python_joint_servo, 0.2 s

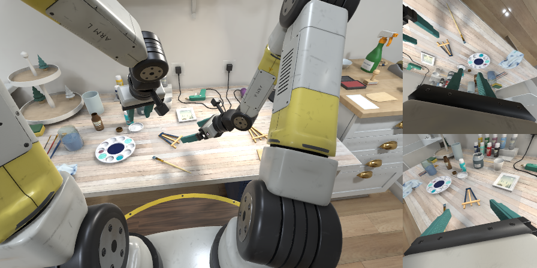R joints 17 41 7 128 113 37 4, 603 -59 868, 51 62 -60, 78 -63 1, 110. L joints -3 4 23 136 117 -42 96, 495 116 1043, 48 27 -84, -40 91 7, 40. Camera -52 -11 1411, 76 -10 -65, -13 -99 0
right.servo_j([0.295, 0.707, 0.122, 2.226, 1.970, 0.640, 0.076])
right.gripper.move(0.110)
left.servo_j([-0.047, 0.069, 0.408, 2.376, 2.042, -0.726, 1.669])
left.gripper.move(0.040)

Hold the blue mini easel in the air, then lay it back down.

right.servo_j([0.258, 0.763, 0.118, 2.186, 2.019, 0.618, 0.056])
left.servo_j([-0.143, 0.218, 0.448, 2.334, 2.023, -0.885, 1.867])
